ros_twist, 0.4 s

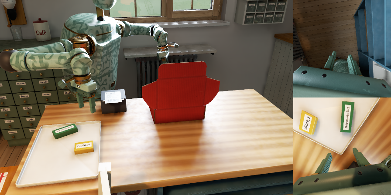R 257 -484 100, 1 0 -100, -93 38 -1, 66. L 456 213 47, 19 1 -98, 4 -100 0, 36. Base. Camera 750 -1261 593, -25 85 -45, 96 28 -2

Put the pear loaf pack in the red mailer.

right_twist: {linear: {x: -0.147, y: -0.135, z: -0.019}, angular: {x: -0.01, y: 0.00, z: -0.66}}
right_gripper: {position: 0.066}
left_twist: {linear: {x: -0.001, y: 0.000, z: 0.000}, angular: {x: 0.00, y: 0.00, z: 0.00}}
left_gripper: {position: 0.036}
cmd_vel: {linear: {x: 0.000, y: 0.000}, angular: {z: 0.000}}
